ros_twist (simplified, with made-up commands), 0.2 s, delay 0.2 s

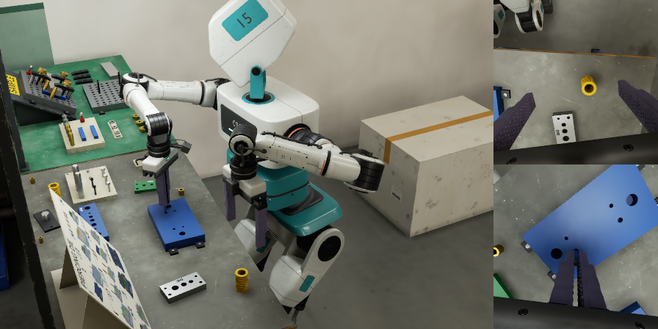R 406 -16 925, 0 0 -100, 83 55 0, 6. L 351 351 1018, 0 0 -100, 0 100 0, 128. Base. Camera 1066 1481 1994, -47 -73 -51, -84 55 -2

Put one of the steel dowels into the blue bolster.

right_twist: {linear: {x: -0.001, y: 0.005, z: -0.016}, angular: {x: 0.00, y: 0.00, z: 0.00}}
right_gripper: {position: 0.000}
left_twist: {linear: {x: 0.000, y: 0.000, z: 0.000}, angular: {x: 0.00, y: 0.00, z: 0.00}}
left_gripper: {position: 0.128}
cmd_vel: {linear: {x: 0.000, y: 0.000}, angular: {z: 0.00}}
